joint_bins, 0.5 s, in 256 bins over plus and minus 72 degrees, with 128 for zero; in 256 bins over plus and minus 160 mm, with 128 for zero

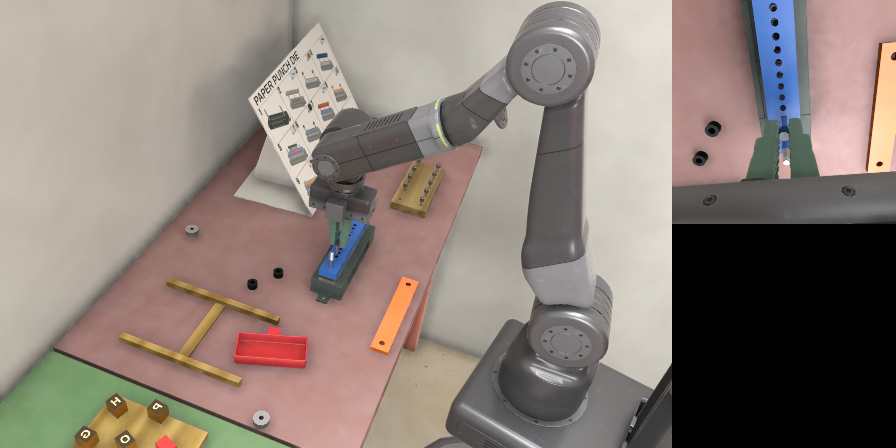R joints -13 26 98 0 56 -91, 479 26 106, 0 0 -100, -97 -23 0, 8. Torso joints 383. Base. Camera 18 801 908, 40 -65 -65, -82 -57 7

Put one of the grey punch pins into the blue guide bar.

128 130 129 128 125 128 1 128 128 128 128
